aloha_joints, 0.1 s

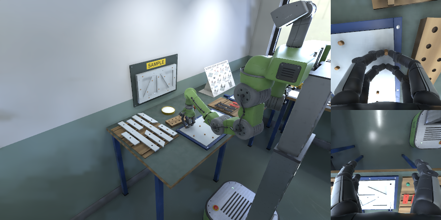R joints 80 -20 92 41 119 149 -52, 150 -602 129, 0 0 -100, 0 100 0, 126, tips 18 -74 147, 18 74 147, -18 74 147, -18 -74 147. L joints -13 -9 58 60 126 140 -47, 496 100 34, 0 0 -100, 99 -11 0, 6, tips 18 11 147, 18 -11 147, -18 -6 146, -18 6 146. Torso joints 684. Base. Camera -185 959 809, 63 -59 -51, -68 -73 0
[-0.229, -0.150, 1.010, 1.039, 2.200, 2.441, -0.826, 0.05, 0.018, 0.011, 0.147, 0.018, -0.011, 0.147, -0.018, -0.006, 0.146, -0.018, 0.006, 0.146, 1.402, -0.344, 1.600, 0.720, 2.072, 2.606, -0.901, 1.00, 0.018, -0.074, 0.147, 0.018, 0.074, 0.147, -0.018, 0.074, 0.147, -0.018, -0.074, 0.147, 0.684, 0.000, 0.000, 0.000]

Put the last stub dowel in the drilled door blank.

[-0.229, -0.145, 0.992, 1.044, 2.213, 2.423, -0.812, 0.00, 0.018, 0.006, 0.145, 0.018, -0.003, 0.144, -0.018, -0.002, 0.144, -0.018, 0.001, 0.144, 1.402, -0.344, 1.600, 0.720, 2.072, 2.606, -0.901, 1.00, 0.018, -0.074, 0.147, 0.018, 0.074, 0.147, -0.018, 0.074, 0.147, -0.018, -0.074, 0.147, 0.684, 0.000, 0.000, 0.000]
